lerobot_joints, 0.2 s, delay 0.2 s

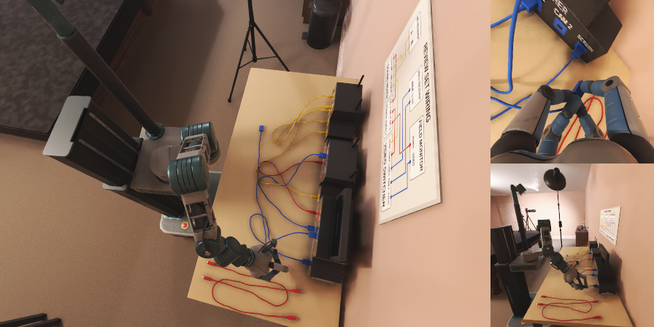R joints -19 93 42 100 -35 16 42, 526 -344 56, 61 -11 -79, -17 -99 0, 0, tips 0 -10 156, 34 0 158, 0 9 157, 9 0 142. Torso joints 573. Base. Camera 506 -336 1064, -13 36 -92, 99 11 -10
{"j1.pos": -19.3, "j2.pos": 93.3, "j3.pos": 42.0, "j4.pos": 100.0, "j5.pos": -35.0, "j6.pos": 15.8, "j7.pos": 42.2, "grip.pos": 0, "thumb_x.pos": 0.0, "thumb_y.pos": -9.6, "thumb_z.pos": 156.0, "index_x.pos": 33.6, "index_y.pos": 0.0, "index_z.pos": 157.8, "middle_x.pos": 0.0, "middle_y.pos": 9.4, "middle_z.pos": 156.8, "ring_x.pos": 8.8, "ring_y.pos": 0.0, "ring_z.pos": 141.9, "t1.pos": 573.1, "forward.pos": 0.0, "left.pos": 0.0, "turn_left.pos": 0.0}

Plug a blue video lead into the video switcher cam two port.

{"j1.pos": -20.1, "j2.pos": 93.1, "j3.pos": 42.1, "j4.pos": 100.5, "j5.pos": -35.7, "j6.pos": 15.1, "j7.pos": 41.8, "grip.pos": 0, "thumb_x.pos": 0.0, "thumb_y.pos": -4.3, "thumb_z.pos": 153.1, "index_x.pos": 32.9, "index_y.pos": 0.0, "index_z.pos": 157.6, "middle_x.pos": 0.0, "middle_y.pos": 1.8, "middle_z.pos": 152.9, "ring_x.pos": 6.7, "ring_y.pos": 0.0, "ring_z.pos": 143.0, "t1.pos": 573.1, "forward.pos": 0.1, "left.pos": 0.0, "turn_left.pos": 0.0}
